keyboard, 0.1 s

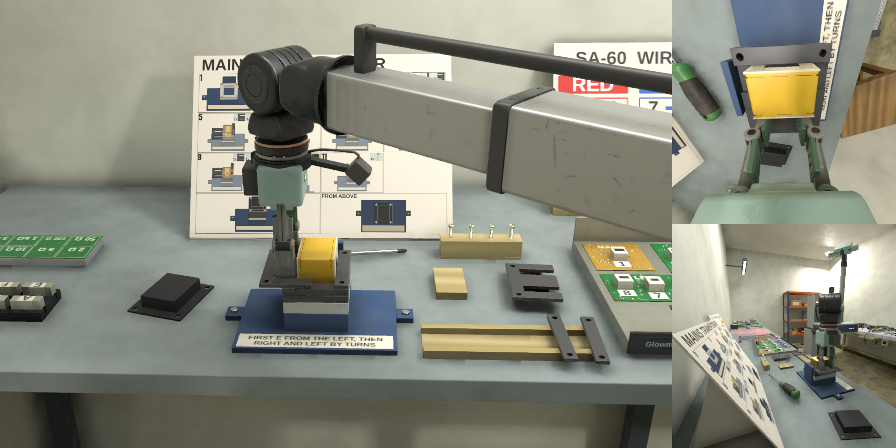R -69 419 822, 0 100 0, -6 0 -100, 31. Base. Camera 505, -1 41 91, 100 2 0

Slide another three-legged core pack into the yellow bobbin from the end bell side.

> f1 z10
